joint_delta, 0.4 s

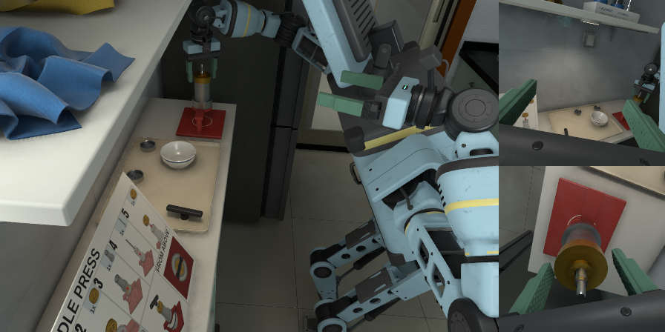R joints 138 47 -97 73 -79 101 -95, 585 -370 191, 0 0 -100, 86 51 0, 74. L joints 67 92 46 141 -73 67 44, 274 264 490, 89 -45 -7, -46 -89 -5, 110. Torso joints 385. Base. Camera 425 894 789, -2 -79 -61, -100 -3 7

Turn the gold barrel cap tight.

R499500502499499502478474
